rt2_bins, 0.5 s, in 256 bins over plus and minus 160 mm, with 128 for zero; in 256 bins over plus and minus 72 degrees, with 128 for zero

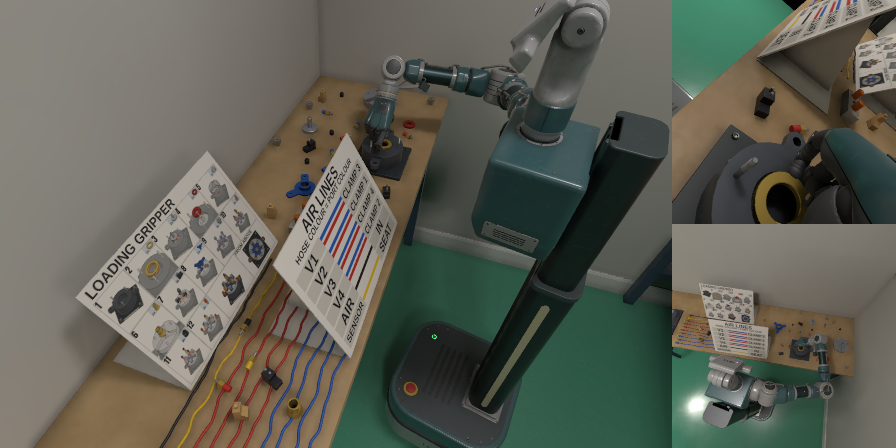R 464 -268 61, 0 0 -100, -15 99 0, 31, tips 16 16 109, 16 77 110, 7 45 63, -11 43 56, -22 42 50. Base. Camera 45 758 884, 34 -59 -73, -87 -49 0

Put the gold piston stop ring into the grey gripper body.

0 128 128 144 128 128 128 156 128 121 134 128 135 134 128 127 133 128 126 131 128 127 130 128 128 128
